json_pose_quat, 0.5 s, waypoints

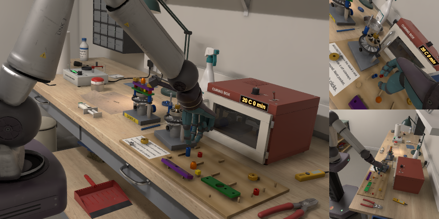R 541 -17 71, 0 0 -100, 94 34 0, 21, tips 15 29 125, 23 65 126, 7 65 125, -10 41 66, -22 39 59. Base. Camera -97 -702 456, 58 75 -31, 80 -59 7
{"arm": {"position": [0.541, -0.017, 0.071], "rotation": [0.001, -0.572, -0.820, -0.001], "gripper": 0.021, "thumb": [0.015, 0.029, 0.125], "index": [0.023, 0.065, 0.126], "middle": [0.007, 0.065, 0.125], "ring": [-0.010, 0.041, 0.066], "little": [-0.022, 0.039, 0.059]}, "base": [0.000, 0.000, 0.000]}

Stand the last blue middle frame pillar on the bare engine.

{"arm": {"position": [0.543, -0.002, 0.045], "gripper": 0.022, "thumb": [0.015, 0.028, 0.125], "ring": [-0.009, 0.040, 0.065], "little": [-0.021, 0.039, 0.059]}}
